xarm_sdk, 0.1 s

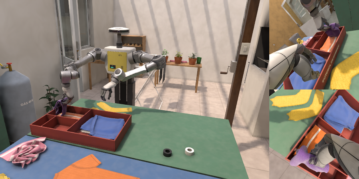R 743 -212 963, 1 -64 -77, -2 77 -64, 6, tips 15 32 136, 26 53 135, 8 55 136, -12 52 131. L 624 108 988, 9 -5 -100, -85 52 -10, 34, tips 14 -26 134, 25 -76 135, 7 -76 135, -12 -77 132. Base. Camera 1933 759 1595, -90 -28 -34, -30 95 2
right.set_servo_cartesian([742.7, -212.0, 962.7, -140.0, 0.0, -178.7])
right.set_gripper_position(45)
right.move_thumb(15.4, 32.1, 135.6)
right.move_index(25.7, 52.8, 135.3)
right.move_middle(8.5, 54.9, 136.5)
right.move_ring(-11.8, 52.0, 131.4)
left.set_servo_cartesian([623.6, 108.0, 987.9, -174.3, 0.1, -121.6])
left.set_gripper_position(280)
left.move_thumb(14.5, -25.7, 134.0)
left.move_index(24.7, -76.0, 135.3)
left.move_middle(6.6, -76.2, 135.4)
left.move_ring(-11.8, -76.8, 131.7)
base.move(0.0, 0.0, 0.0)

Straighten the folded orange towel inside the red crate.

right.set_servo_cartesian([743.1, -199.6, 956.7, -139.9, 0.1, -178.6])
right.set_gripper_position(0)
right.move_thumb(21.4, 74.4, 117.5)
right.move_index(19.1, 32.6, 125.6)
right.move_middle(5.2, 41.3, 129.5)
right.move_ring(-11.7, 51.1, 131.1)
left.set_gripper_position(284)
left.move_thumb(14.8, -25.9, 134.1)
left.move_index(24.7, -75.9, 135.3)
left.move_middle(6.6, -75.6, 135.3)
left.move_ring(-11.8, -76.2, 131.6)
base.move(0.0, -0.2, 0.0)
